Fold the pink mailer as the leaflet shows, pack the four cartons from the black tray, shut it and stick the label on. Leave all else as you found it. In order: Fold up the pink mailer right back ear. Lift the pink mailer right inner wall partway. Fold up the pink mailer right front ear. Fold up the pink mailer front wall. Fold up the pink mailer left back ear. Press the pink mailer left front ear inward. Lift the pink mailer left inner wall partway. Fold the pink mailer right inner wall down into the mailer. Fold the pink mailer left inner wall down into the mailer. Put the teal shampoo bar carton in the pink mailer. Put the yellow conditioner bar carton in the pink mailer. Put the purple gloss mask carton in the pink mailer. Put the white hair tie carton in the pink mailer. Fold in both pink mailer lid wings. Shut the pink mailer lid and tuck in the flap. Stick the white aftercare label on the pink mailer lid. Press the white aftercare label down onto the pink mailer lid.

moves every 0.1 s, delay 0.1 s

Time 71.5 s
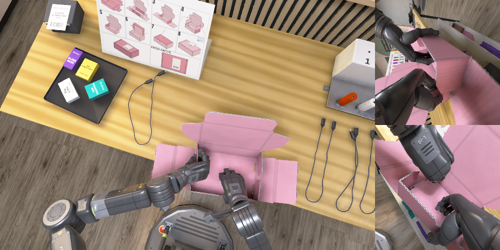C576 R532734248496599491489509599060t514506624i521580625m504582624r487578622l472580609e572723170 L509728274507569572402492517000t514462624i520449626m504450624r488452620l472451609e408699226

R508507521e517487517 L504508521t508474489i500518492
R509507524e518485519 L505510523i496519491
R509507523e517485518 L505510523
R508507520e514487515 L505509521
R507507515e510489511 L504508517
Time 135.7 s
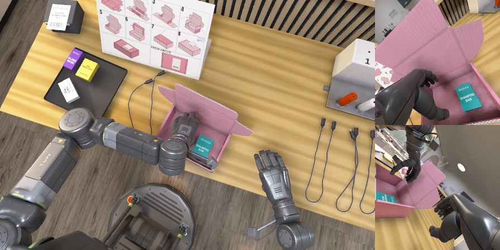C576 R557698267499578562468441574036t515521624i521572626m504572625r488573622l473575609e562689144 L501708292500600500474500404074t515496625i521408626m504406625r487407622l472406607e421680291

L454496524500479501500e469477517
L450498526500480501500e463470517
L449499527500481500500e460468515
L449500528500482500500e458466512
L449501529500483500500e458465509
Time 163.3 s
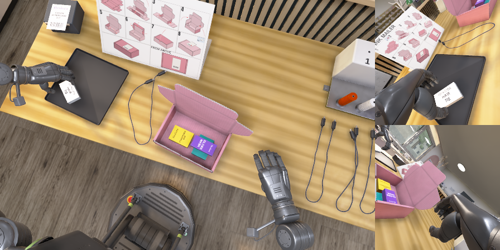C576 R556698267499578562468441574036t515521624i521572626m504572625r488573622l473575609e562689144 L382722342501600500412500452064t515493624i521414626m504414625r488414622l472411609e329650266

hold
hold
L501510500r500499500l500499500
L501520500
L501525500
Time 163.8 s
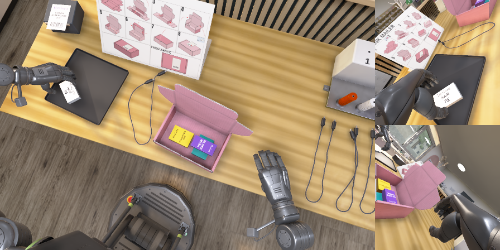C576 R556698267499578562468441574036t515521624i521572626m504572625r488573622l473575609e562689144 L382723342501600500412501452064t515493624i521414626m504414625r488414622l472411609e330651266

L501523499
L501517500
L500512500500500501500
hold
L501502499
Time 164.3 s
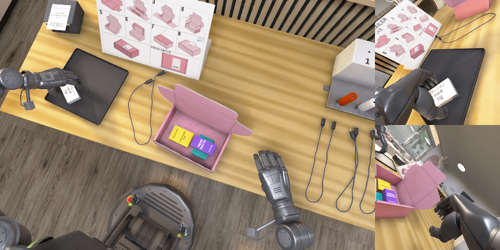C576 R556698267499578562468441574036t515521624i521572626m504572625r488573622l473575609e562689144 L382734342500600500412500452064t515493624i521414626m504414625r488413622l472411609e332653269

hold
Lt500495500i500504500m500505500r500504500l500503500
Ll500503500
Lm500505500r500504500l500502500
Lt500496500i500505500m500505500r500505500l500499499
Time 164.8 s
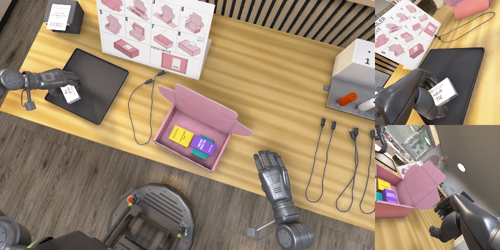C576 R556698267499578562468441574036t515521624i521572626m504572625r488573622l473575609e562689144 L382734342500600500412500452057t515489624i521417626m504418625r488416622l473416611e332653269

Lt500496500m500505500r500505500l499497498
Lt500496500i500505500m500505500r500505500
Lt500496500i500505500m500505500r500505500l499492498
Lt500501500i500506500m500501500r500506500
Lt500499500i500501500m500501500r500506500
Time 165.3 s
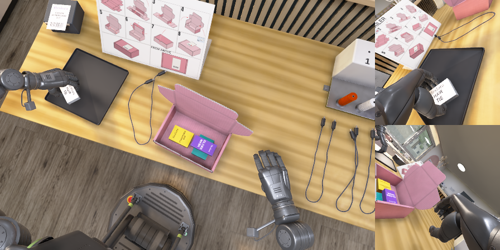C576 R556698267499578562468441574036t515521624i521572626m504572625r488573622l473575609e562689144 L382734342500600500412500452047t515486625i521423626m504424626r488424622l473414610e332653269

Lt500494499i500502499m500501499
Lt501491499m500502499r500501499
Li500504499r500502499
L501496500m500502500
L501492500t499494500r500502500
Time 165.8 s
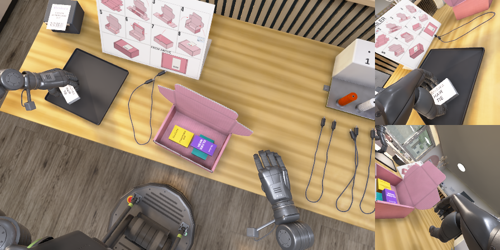C576 R556698267499578562468441574036t515521624i521572626m504572625r488573622l473575609e562689144 L382734342500600500412500452046t516485624i521424625m504425625r488426622l472410609e332653269

L500482500
L500470499
L500468500
L501480499
hold
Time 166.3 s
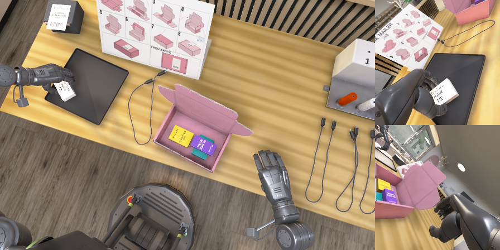C576 R556698267499578562468441574036t515521624i521572626m504572625r488573622l473575609e562689144 L382724342500600500412500452046t515486625i521425625m504425625r487426622l472410609e330651266

hold
hold
hold
L513484494500497500500
L528470488500494500500
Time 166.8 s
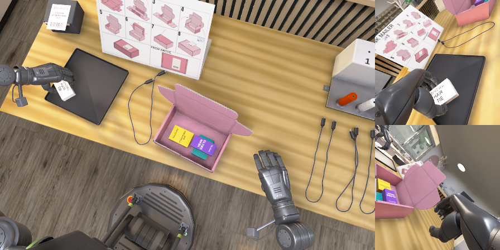C576 R556698267499578562468441574036t515521624i521572626m504572625r488573622l473575609e562689144 L382724341500600500412500452046t515486625i521425625m504425625r487426622l472410609e330651266

L542465482500491500500
L549473479500490500500
L553481478500491500500
L554486478500492499500
L554489477500492499500
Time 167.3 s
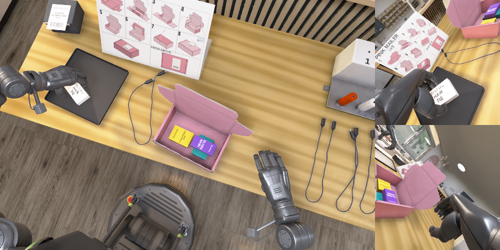C576 R556698267499578562468441574036t515521624i521572626m504572625r488573622l473575609e562689144 L403711332499600500420500440046t515486625i521425625m504425625r487426622l472410609e329649265

L554490477499492499500
L555491477499492500500
L555492478500492500500e525506530
L555493478500492500500t499493499i500503500
L554494478500492500500
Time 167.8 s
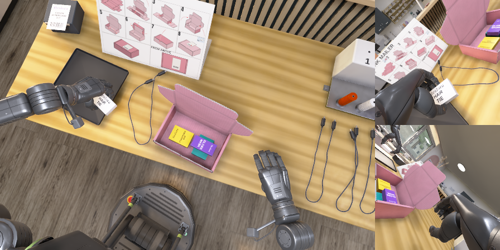C576 R556698267499578562468441574036t515521624i521572626m504572625r488573622l473575609e562689144 L429707321500600500428500430046t515486625i521425625m504425625r487426622l472410609e337652275

L554496477500492500500
L555496477500492499500
L553497478500492499500
L553498479500492500500e556508530
L552500479500492500500e561507526
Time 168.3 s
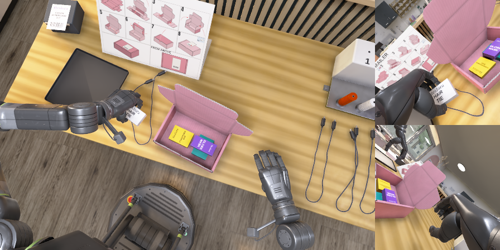C576 R556698267499578562468441574036t515521624i521572626m504572625r488573622l473575609e562689144 L455705310500600500438500421046t515486624i521425625m504425625r487426622l472410609e357657291

L552500480500491500500e565506522
L551503480500490500500e565507517
L550505481500490500500e565507512
L547510483500493500500
L543516486500496500500
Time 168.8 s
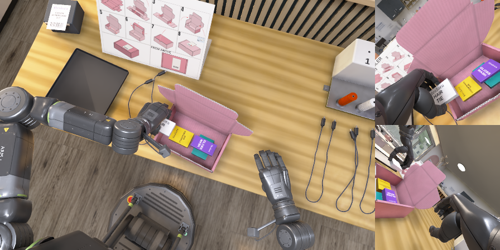C576 R557699267499578562468441574036t515521624i521572626m504572625r488573622l473575609e562689144 L480707300500600500451500413046t515486624i521425625m504425625r487426622l472410609e388660300

L533525490500498500500
L522532494
L511537497
L503537499e504517495
L500529500
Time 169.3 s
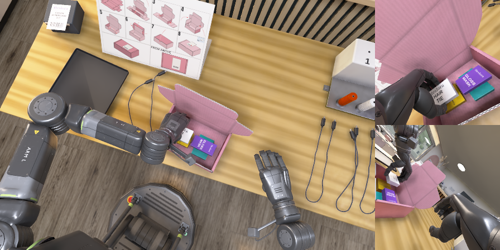C576 R557698267499578562468441574036t515521624i521572626m504572625r488573622l473575609e562689144 L493719296499600500453499412046t515486624i521425625m504425625r487426622l472410609e405668299

L499519500
L499510499
hold
hold
hold
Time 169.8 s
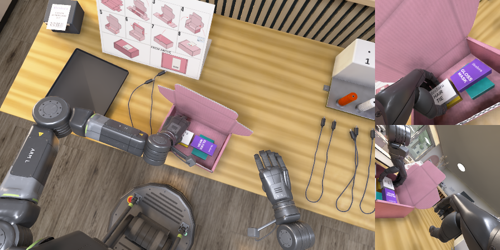C576 R557698267499578562468441574036t515521624i521572626m504572625r488573622l473575609e562689144 L493729296500600500453500412046t515486624i521425625m504425625r487426622l472410609e406673298

hold
hold
L498498500
L497498501
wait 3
Lt499495500i500502500
Lt500498500i500501500m500501500r500501500
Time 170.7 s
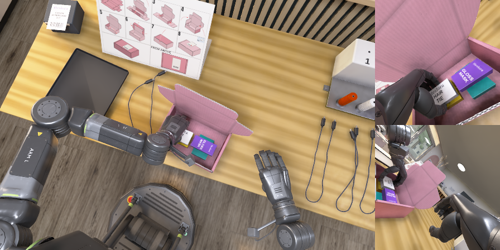C576 R557698267499578562468441574036t515521624i521572626m504572625r488573622l473575609e562689144 L493728297500600500453500412046t515486624i521425625m504425625r487426622l472410609e405672298

Lt500501500i500499500m500499500r500499500
Lt500501500m500498500r500498500l500499499
Lt500502500i500498500m500497500r500497500l500498499
Lt500502500i500497500m500497500r500497500l500496499
Lt500505500i500493500m500493500r500493500l499493497
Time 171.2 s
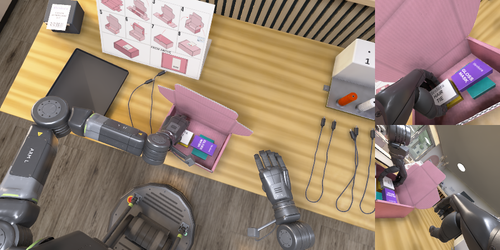C576 R557698267499578562468441574036t515521624i521572626m504572625r488573622l473575609e562689144 L493728297500600500453500412050t515488625i521423626m504422625r487424622l473411609e405672298

Li500492500m500493500r500491500
Lt500502500l500497499
Ll500500501
R499499500500500501500 L499496500l501503501
R500499498500503507500 L499480500l500504502
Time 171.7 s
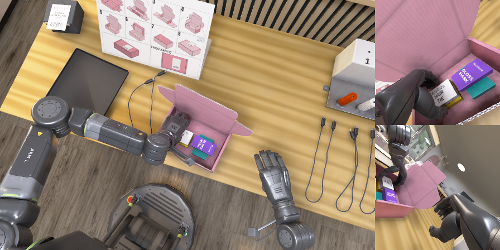C576 R557698267499578562468441574036t515521624i521572626m504572625r488573622l473575609e562689144 L493728297500600500453500412062t515492625i521415626m504415625r487414622l472405607e405672298

R501499497501506514500 L498462500500500499500t500498500i500502500m500503500r500502500l500508502
R502499496502508518500 L492454503500498496500t500492500i500508500m500509500r500508500l500513502e490479506
R502500497502509520500 L486458505499496492500t500489500i500512500m500512500r500512500l500514501e478481506
R502500498502509520500 L481469508499494488500t500489500i500511500m500505500l500511500
R501500500502509520500 L479479509498493484500t500497500i500506500m500504500l500503500
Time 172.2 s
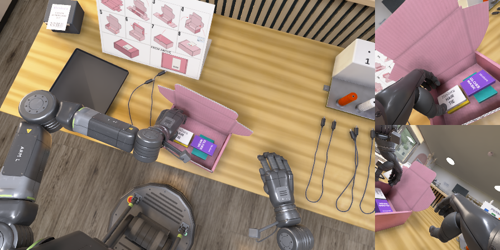C576 R558699266486575565492434574036t515521624i521572626m504572625r488573622l473575609e560691141 L490712298507600499456502410044t515483625i521424626m504425625r487424622l472421610e401666300

R502499501503509519500 L478485511498492481500t500497500m500502500l500502500
R502500502502509519500 L477488512498492481500t500496499i499504499m500504499l500501500
R502500503502509519500 L476489512499491481500t500499500i499500500m500501500
R502500504502509519500 L476490513499491481500t500499500i500499500
R502501505502509519500 L475492515498491481500t500501500
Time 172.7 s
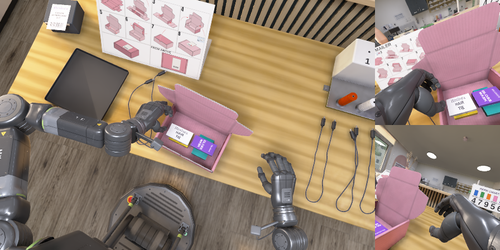C576 R559699267473565571525433570036t515521624i521572626m504572625r488573622l473575609e558694139 L481705303536593499471511405035t515478624i521429625m504428625r487426622l472425609e381668298

R502501506502509519500 L475493516498492481500
R502501507502509519500 L476494517498492481500
R502500508502509520500 L477494518499492480500e462499481
R503501509502509520500 L478496519498491481500
R503501510502509519500 L480496519498491481500
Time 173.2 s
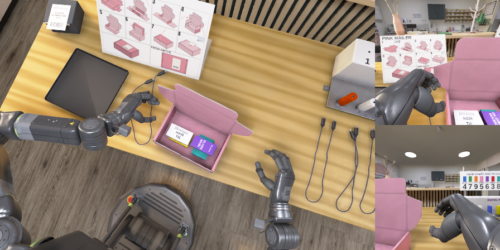C576 R559699270466553577552442563036t515521624i521572626m504572625r488573622l473575609e551704142 L472702311561579503487514402036t515479624i521428625m504428625r487426622l472425609e360669290

R502501512502510519500 L482497520498491481500
R502500513502510519500 L485498521499492481500
R502501515502509520500 L487499522499491481500
R502501515502509519500 L490500522498491481500
R501502516502509519500 L495500522498491481500
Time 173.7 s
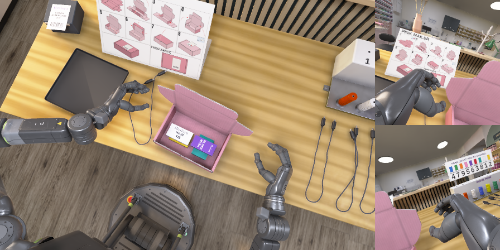C576 R561699277462537585579464550036t515521624i521572626m504572625r488573622l473575609e535719154 L464699322584553512507511401036t515479624i521427625m504428625r487426622l472425609e349671282

R502501517502509519500 L499501522498492480500
R502501519502509520500 L504501522499491480500e509533491
R501501520502509519500e471508535 L508501523499491481500e516543489
R501501524502508517500e482502531 L516501525499492484500e526549490
R502501526502507515500e493499527 L521501526499494487500e533546492
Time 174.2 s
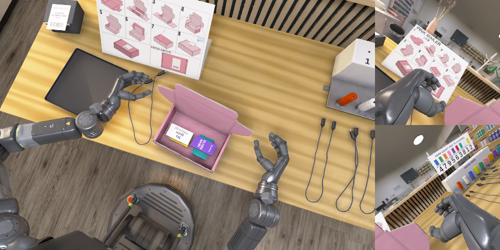C576 R562699286466522592593490536036t515521624i521572626m504572625r488573622l473575609e519726171 L466699334594525523523503403036t515479624i521427625m504428625r487426622l472425609e351683278

R502499519501504509500e498497518 L516500518499496493500e525530495
Re500499508 L508500508
hold
hold
R500499499
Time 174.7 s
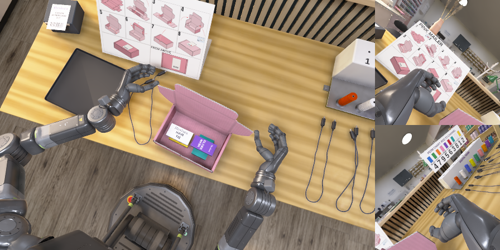C576 R562699292468517593595500532036t515521624i521572626m504572625r488573622l473575609e518726178 L471699341595518527528500404036t515479624i521427625m504428625r487426622l472425609e360696276

hold
hold
hold
hold
R501498498 L501499498
hold
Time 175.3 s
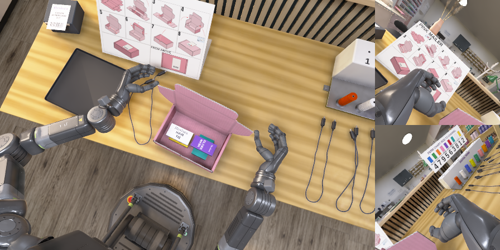C576 R562699292468517593595500532036t515521624i521572626m504572625r488573622l473575609e518726178 L471699340595518527528500404036t515479624i521427625m504428625r487426622l472425609e360696276

hold
hold
R489500496500503500500e487504497 L505499488500498499500e505511493
R478500491500507500500e473508494 L508499477501495499500e511523485
R470500483500509501500e463511489 L506499466501492499500e515534475
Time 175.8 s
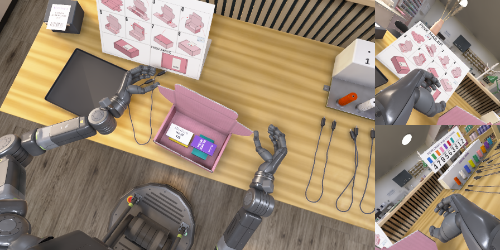C576 R560699292471517594595500530036t515521624i521572626m504572625r488573622l473575609e517726178 L472699338594517529529500404036t515479624i521427625m504428625r487426622l472425609e361697275

R470498478500510500500t500497501i500501500m500501500r500501500l500501500e464510485 L502498463500491500500t500503501i500499500m500499500l500499500e514533473
R466498483t501491502e472507483 L508499460t500509502e514527477
R464498492501500500500t502485503i500501500m500501500l500502500e488503483 L516498464500500500500t501516503i500499500m500498500r500499499e514518487
R473500501501492501500t501483503i500501500m500501500r500501500e521498481 L518500477500508500500t500518502i500499500l500499500e503503498
R486501506500485501500t501487501e549492480 L515501492500515500500t500513501r500499500e490489508
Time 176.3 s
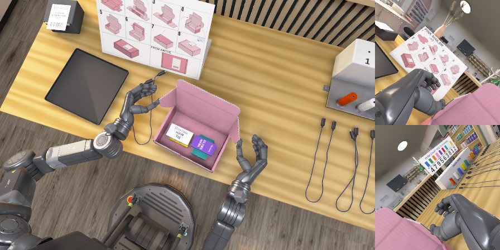C576 R547699284480517596598500520033t515525624i521573626m504573625r488574622l473576609e504730171 L474699323591517537538500407033t515475624i521427625m504426625r487426622l472424609e366709265

R495501508500480500500t501489500i500502500m500502500r500502500l500502500e566483481 L511500500500520500500t500511500i500498500m500499500r500498500l500498500e482478515
R497500508500479500500r500501500l500501500e569476484 L509500502500521500500t500509500i500498500m500498500r500498500l500498500e482474517
R497500507500478500500t501492500i500502500m500502500r500502500l500502500e570468486 L508499502500521500500r500498500e484472518
R497499507500478500500i500502500m500502500r500502500e569461490 L508498502500521500500i500499500r500498500l500498500e488472519
R496499507500478500500t501496500e568452495 L508498501500521500500i500499500e492471520
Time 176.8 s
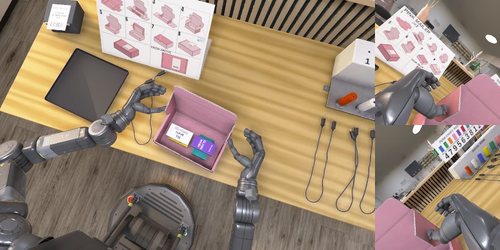C576 R542699288449517584586500552048t515513625i521576626m504576625r488576622l473578609e532721162 L480699321598517505505500400049t514488625i521424625m504424625r487424621l472422610e360701271

R496499507500480500500l500501500e566443500 L508499500500521500500t501502500m500499500e496471521
R497499505500484500500t501498500e555444503 L507499500500517500500t502501500e499475518
R499499502499488501500t501500500e539454505 L505499500500512500500t502500500e501481514
R498499501499491501500t501501500 L504499499500509500500t502500500
R499500502499492500500t500502500 L503498499500508500500t501499500
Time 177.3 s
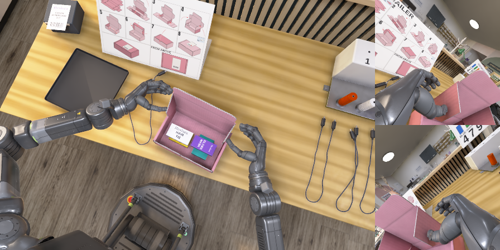C576 R540699290428517567568500573050t515512624i521577626m504577626r488577622l473579609e560697162 L483699320596517478477500403050t515488625i521423625m504423626r487422621l472420610e358689280

R498500504500491500500t500503500i500499500m500499500 L504498499500509500500t501498500m500501500r500501500l501501500
R494500506500486500500t500504500i500498500l500499500 L508498498500513500500t500496500i500502500
R490500507500481501500t500510499i500494499m500497499r500497500l500497500 L512499498500518500500t500490499i500506499m500503499r500503500l500503500
R488499509500479500500t501519497i500489498m500494499 L514499497500520500500t501482497i499511498m500506499r500502500
R487499509500481500500t500518497i500489498m500494499r500495500l500496500 L514500496500519500500t501482497i499510499m500507499r500504500l500504500
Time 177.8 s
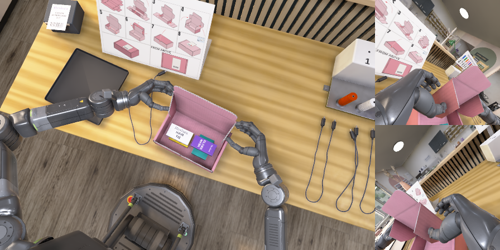C576 R537699292415517549550501586040t516519624i521573625m504575625r488576622l473578609e558698168 L486699319589516457456500410039t515480624i521427625m504425625r487424621l472422610e362679287

R487498508501486500500t501521494i500488497m500493498r500492500l500493500 L513500495501514500500t502479495i499512498m500508499r500507500l500507500
R488498506500492500500t502517495i500490498m500495499 L511499495501508500500t502482494i500511497
R489498505500495500500t501511496 L510498495500505501500t501485496i500511498m500507499r500506500l500506500
R490498504500496499500t501510498i499490498m500494500r500494500l500494500 L510498494500504500500t501490497r500507500l500507500
R491499505t502510498i499489498m500494500r500494500l500493500 L510498495t501491497i500509498m500505499r500507500l500507500
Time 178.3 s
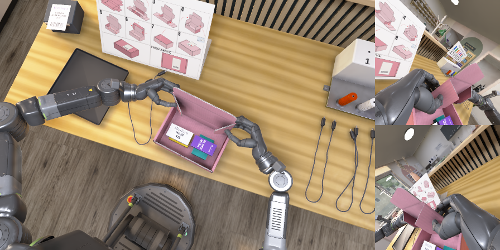C576 R533699295407517533533500594013t515537620i521563623m504566624r488567622l473570609e555700179 L491699317579517441441500419011t515462621i520438623m504436624r487433621l472431610e370673293

R492499505t502510497i500490497m500494499r500494500l500494500 L509499496t502489497i500510498m501505500r500507500l500507500
R492500505500501500500t503513496i500490498m500495499r500495500l500495500 L508498497500499500500t502490497i500509498m501504500
R493499504500502500500t502512496i500491498m500495499r500496500l500496500 L507498497500498500500t502489496i500508498m500504499r500503500
R493499504500502500500r500497500 L507498496500498500500t502486495i500510497m500505499r500503500l500503500
R492499504500502500500t502514494i500490497m500496499r500497500l500497500 L508498495500498500500r500503500
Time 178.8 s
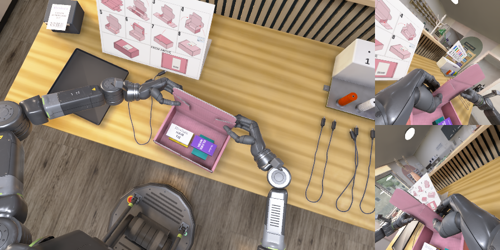C576 R532699297407517534534500594002t515541620i521557623m504558623r488559622l473561609e554700182 L493699318580517442441500419002t515459620i521443623m504441623r487441622l472439610e373673294

R490499505500503500500t503515494i500489497r500497500l500497500 L509498495500497500500t502485495i499510497
R490499505m501496499r500497500l500497500 L510499494500498499500t503484494i499511497m500504499r500503500l501502500
R489499504500501500500t503516494r500495498 L509499493500499499500t503483493m500504498r501504498
Rt502514495i499490497 Lt502485495i500510497m500504499r501504498
R489499500t502511496i499492497m500498499 L507498491t501490497i500507498m500502500
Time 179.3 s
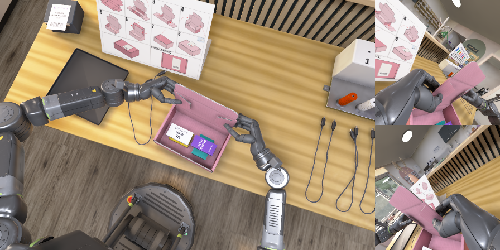C576 R533699299409517538538500592001t515541621i521556624m505557623r487556622l473557609e555700181 L494699319582517446445500416001t516460621i521444624m504443623r488444621l473443610e373674294

R489499499500498500500t501506498i499495498m500499500r501498499 L506498490500502500500t501494499i500504499m500501500r500501500
R490500498t500502499i500499499m500499500r500499500e501499501 L504498490t500498499i500501499m500500499
R492500498500498500500t501500500i501501500m500501500r500501500l500501500e501498501 L503498492500502499500t500498499i499500500r500500501
R495500497500498500500t501500500i501502501m500502500r500502500l500502500 L500499494500502499500t501499499i500499500m500499500r500499500l500499500
R497499496t500501500i500501501m500501500r500501500l500501500 L499499495t501498499
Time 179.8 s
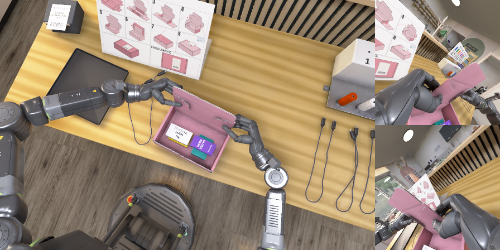C576 R531699298408517536536500593004t515538621i521557624m504558623r487557622l473558609e555700181 L494699317581517444443500418004t514462622i521443624m504443623r488443622l473443610e373674294

R499499496500499500500t500500499i500501500m500501500r500501500l500502500 L498499496500502500500t501499499i500499500m500499500r500499499l500498500
R500499495t500499499i500502499m500503500r500502500l500503500 L497499497500501500500t501501499i500497500m500497500r500497500l500496500
R502500494500501500500t500490501i500511500m500510501r500509500l499511500 L494499498500499500500t501510501i500489500m500489501r500491500l499488500
R505499493500503500500t501493502i500508500m500507501r501508499l500508500 L492499499500496500500t501507501i500493500m500493501r500492499l500493500
R507499492500505500500t501485503i499511501m500510501r501513499l500510500 L490498501500495500500t501513502i500488500m500489501r500486499l500489500
